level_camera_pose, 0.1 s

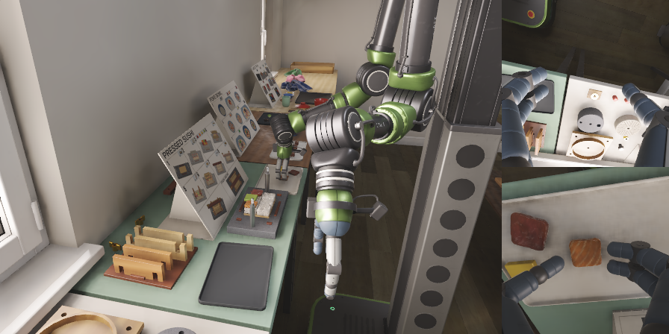R 132 622 1293, 0 100 0, -26 0 -96, 46, tips 0 -32 129, 12 31 131, -12 31 131. L 134 416 503, 0 100 0, -9 0 -100, 92, tips 0 55 145, 12 -54 147, -12 -54 146. Base. Camera 1428, 0 41 91, 100 0 0
R533656573500600500474500404046t500500500i500500500m500500500 L533604376500600500491500400092t500500500i500500500m500500500 B500500500

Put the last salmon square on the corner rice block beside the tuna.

R533658573500600500474500404047t500499500
